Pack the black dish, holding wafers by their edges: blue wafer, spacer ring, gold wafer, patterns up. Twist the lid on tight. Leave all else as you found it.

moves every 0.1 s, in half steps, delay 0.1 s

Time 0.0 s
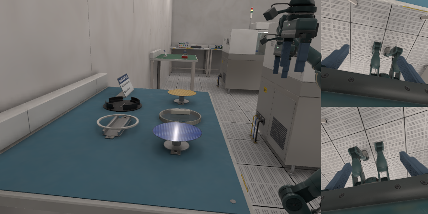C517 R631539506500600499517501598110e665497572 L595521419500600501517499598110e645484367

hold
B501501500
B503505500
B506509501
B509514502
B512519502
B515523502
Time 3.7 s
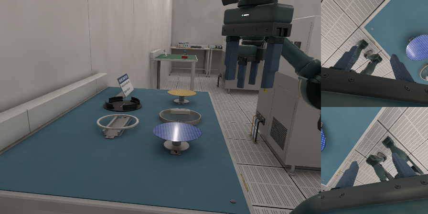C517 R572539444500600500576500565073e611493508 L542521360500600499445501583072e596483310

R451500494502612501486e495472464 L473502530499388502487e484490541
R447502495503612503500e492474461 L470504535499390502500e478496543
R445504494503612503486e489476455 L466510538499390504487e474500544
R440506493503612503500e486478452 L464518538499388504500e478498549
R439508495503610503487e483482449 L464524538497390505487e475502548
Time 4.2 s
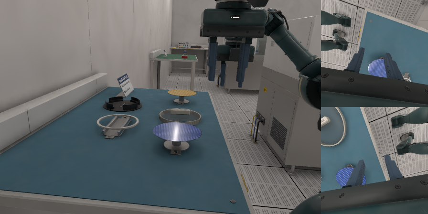C517 R558539443501600503595500467043e608485498 L534522369500600497400500496044e590481321

R436510494503610505500e480484445 L465528540498390507500e468510543
R436512494503612505487 L463534542500390506486e468514543
R436514494504612507500e467506453 L463538540500388506500e468520543
R438514493504610507490e459520461 L463540540498390507490e468524543
R440516493504610507500e457530468 L467542539498390509500e469526541
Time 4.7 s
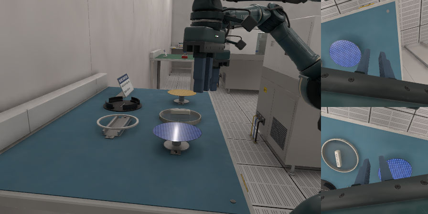C517 R541542441501600505521505402017e602483484 L524531380500600495452495413017e582484334

R443514494504612507500e458528465 L469544539500388508500e471528539
R447514495504610507500e462528466 L470542535500390508500e470530537
R449514494504610507500e465530468 L469540533499390511500e475528539
R453516494504612509500e469528467 L473538530499390511500e478528537
R459512494504612509500e472530472 L478534526501390510500e481530530
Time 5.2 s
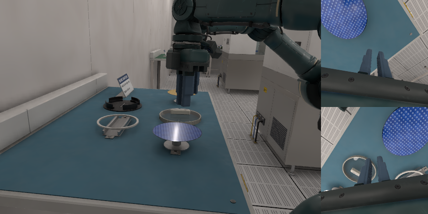C517 R526546440502600507427506432014e591491474 L515542390499600492550494413014e574492345

R466510496502608510500 L481530521502394510500e484526525
R475508498502598510500e484518477 L484524519501404510500e490518525
R483506498502572508500e486516487 L489516513500428508500e492514517
R489504499501546504500e490514492 L494510508501452504500e491512506
R494502500500522502500 L497506503500476502500e494508501
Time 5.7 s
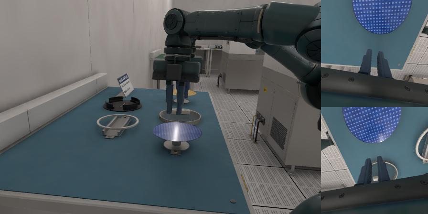C517 R519549439501600509400500509014e586497468 L511548395498600491598500478014e570498352

hold
R500500500
R500500500500500500500
R500504500 L500504500
R500532502 L504532501
R499564504 L506562500
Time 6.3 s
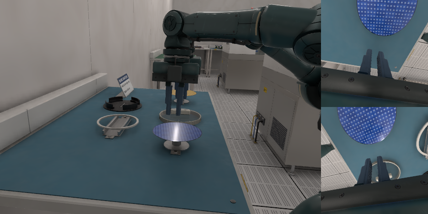C517 R519549439501600509401500516014e585498468 L511549395498600491599500485014e569499352

R499574504 L504572501
R499562504e487528522 L504560501
R501546504e488526519 L504546501
R500532502 L502532501
R500516500 L502518500
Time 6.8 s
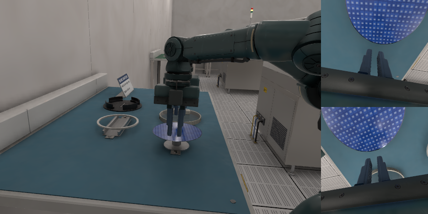C517 R519565440501600509401500516014e582503472 L512564395498600491599500485014e567503349

R500504500
R500500500
hold
R500502500 L498500500
R500510500 L498510500502500500500
R500520500 L499520502
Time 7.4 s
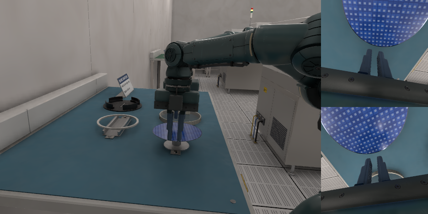C517 R519567440501600509401500515014e582504473 L512567395498600491599500485014e567503348

R498520499 L499518504
R499512496 L500510506
R499506494 L500504506
R500502492 L501502506
R499500494 L501500506
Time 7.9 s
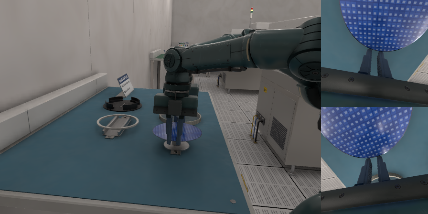C517 R518571439501600509401500515014e581506472 L512570396499600492599500485014e566505349

R499496496 L501496504
R499486496 L501486504
R500472494498500500500 L501472504
R503448489496500499500 L504444499498502499500
R506428484493500496500 L507420494495502495500
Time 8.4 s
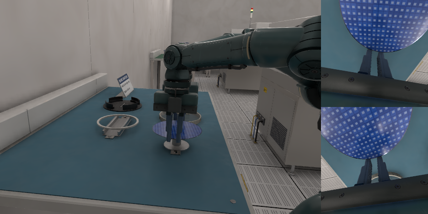C517 R518568439501600509401500516014e581505472 L512567396499600491599500485014e566504350

R508428483491500496500 L508420492495500495500
R507446486493500498500 L507440494495500497500
R504470491 L504466499
R500488494
hold
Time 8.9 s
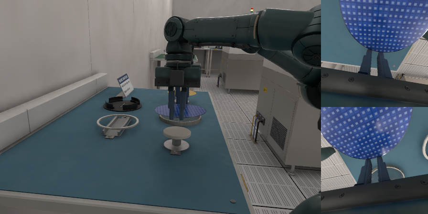C517 R520554437504600505401503516014e583501470 L513551394501599486599497484014e569500352

hold
hold
B501498500
B504495500
B506491500
B509488500
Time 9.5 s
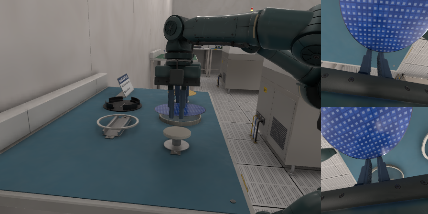C517 R519553437504600505401503516014e583501471 L513551395501599486599497484014e569500354

B512484500
B515481500
L501500506 B516478499
B518475499
B520472500
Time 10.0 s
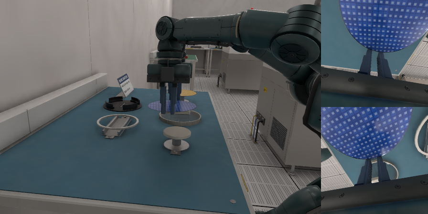C517 R513554447504600505401503516014e577501480 L507551405501599486599497484014e563500363

B522470500
B524467500
B526465499
B527464499
B528462500
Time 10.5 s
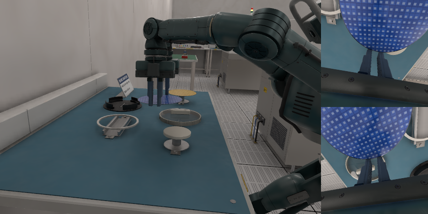C517 R504553466504600505401503516014e567501498 L497551423501599486599497484014e553499381

B528462500
B528461500
B529461499
B530460499
B529461499
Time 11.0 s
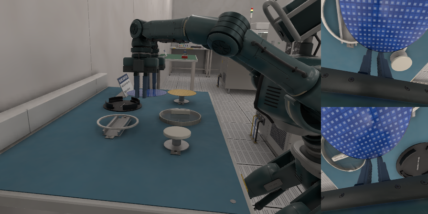C517 R491553488504600505401503516014e555501521 L485551446501599486599497484014e541499404

B528462500
B527463500
B527464500
B526465500
B524467500
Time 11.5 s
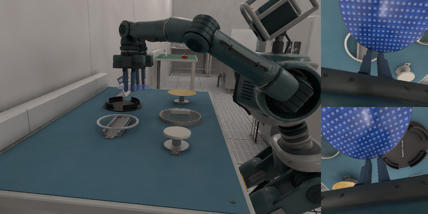C517 R479553511504600505401503516014e543501543 L473551468501599486599497484014e528499426

B522470499
B520473499
B518476500
B516478500
B514481500
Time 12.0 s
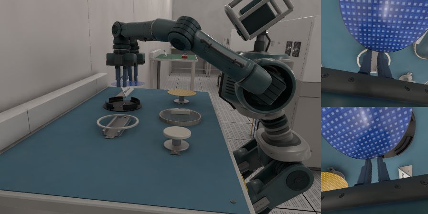C517 R470554528504600505401503516014e533501560 L463551485501599486599497484014e519499443

B511484500
B509488500
B506492500
B503495500
hold
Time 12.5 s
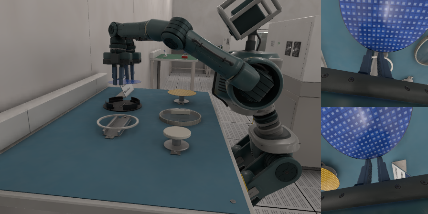C517 R465554537504600505401503517014e529501569 L459551494501599486599497484014e514499452

hold
hold
hold
hold
R491512513501498502500 L491518521506500500500
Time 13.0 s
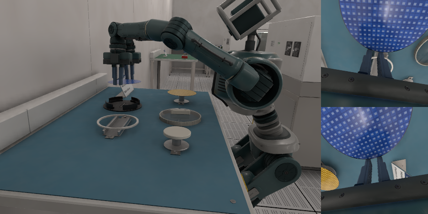C517 R465554537504600505401503516014e529501569 L458551494501599486599497484014e514499452

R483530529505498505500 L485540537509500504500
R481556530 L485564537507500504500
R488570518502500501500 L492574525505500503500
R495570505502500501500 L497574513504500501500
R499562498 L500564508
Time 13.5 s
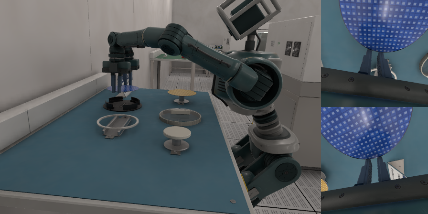C517 R462564543502600508401501516014e527505572 L456563500499600490599500484014e511505455

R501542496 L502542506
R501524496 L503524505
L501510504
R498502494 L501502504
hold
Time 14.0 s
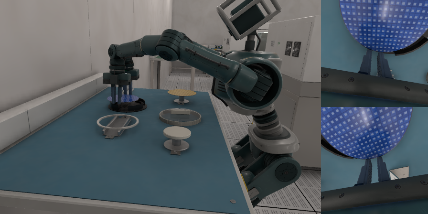C517 R462574543502600509401500516014e526509574 L455573501499600491599500484014e510509454

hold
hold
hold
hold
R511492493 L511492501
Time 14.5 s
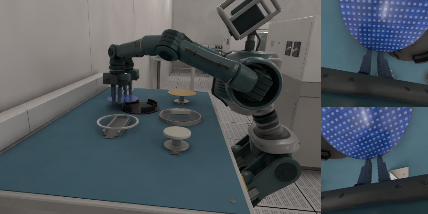C517 R462574543502600509401500516014e526509573 L455573501499600491599500484014e510509454

R520484489 L520484499
R533486485 L533486493
R541494481 L543494489
R546498480 L548498487
R546500480 L548500487
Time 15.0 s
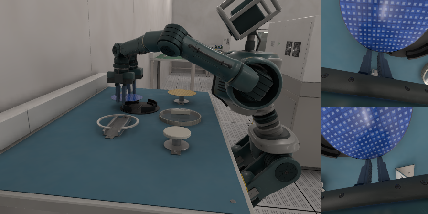C517 R468572541501600509401500516014e528505576 L461571499498600491599500484014e511504448

R537506484 L539508490
R526512487 L527512493
R514510492 L514510498
hold
hold
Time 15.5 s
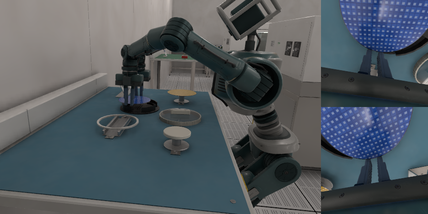C517 R476574538501600509401500516014e531502579 L470573496498600491599500484014e513500442

hold
R505492495 L508492500
R512486491 L514486498
R522486488 L521486494502500499500
R526494487 L525496493
R522506488 L523504494
